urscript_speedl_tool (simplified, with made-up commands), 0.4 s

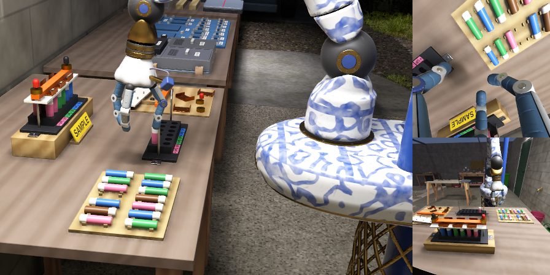R -146 434 1094, -13 99 -5, -92 -14 -35, 52, tips 0 -61 147, 18 10 147, -18 10 147. Base. Camera 557, 2 39 92, 100 -5 0

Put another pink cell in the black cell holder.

speedl(in_tool([0.163, 0.122, 0.131, 0.26, -0.11, 0.84]), a=5)
rq_move(160)
set_thumb([0.000, 0.000, 0.000])
set_index([0.000, 0.000, 0.000])
set_middle([0.000, 0.000, 0.000])
set_base([0.000, 0.000, 0.000])
